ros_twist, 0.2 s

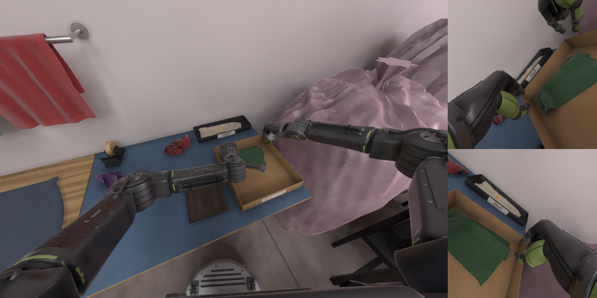R 646 -247 913, 21 4 -98, 93 31 21, 11, tips 15 29 124, 15 65 125, 7 44 74, -10 40 66, -21 39 59. L 564 -54 893, 42 13 -90, -91 6 -42, 13, tips 15 -27 124, 15 -67 125, 7 -44 74, -10 -40 66, -21 -39 60. Base. Head -3 46. Camera 105 -6 1423, 69 -3 -72, -5 -100 0

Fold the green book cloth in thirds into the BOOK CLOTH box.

right_twist: {linear: {x: 0.000, y: 0.000, z: 0.000}, angular: {x: 0.00, y: 0.00, z: 0.00}}
right_gripper: {position: 0.010}
right_thumb: {thumb_x: 0.000, thumb_y: 0.000, thumb_z: 0.000}
right_index: {index_x: 0.000, index_y: 0.000, index_z: 0.000}
right_middle: {middle_x: 0.000, middle_y: 0.000, middle_z: 0.000}
right_ring: {ring_x: 0.000, ring_y: 0.000, ring_z: 0.000}
right_little: {little_x: 0.000, little_y: 0.000, little_z: 0.000}
left_twist: {linear: {x: 0.004, y: -0.011, z: -0.021}, angular: {x: 0.08, y: -0.11, z: 0.04}}
left_gripper: {position: 0.013}
left_thumb: {thumb_x: 0.000, thumb_y: 0.000, thumb_z: 0.000}
left_index: {index_x: 0.000, index_y: 0.000, index_z: 0.000}
left_middle: {middle_x: 0.000, middle_y: 0.000, middle_z: 0.000}
left_ring: {ring_x: 0.000, ring_y: 0.000, ring_z: 0.000}
left_little: {little_x: 0.000, little_y: 0.000, little_z: 0.000}
cmd_vel: {linear: {x: 0.000, y: 0.000}, angular: {z: 0.00}}
head: {pan: 0.00, tilt: 0.00}
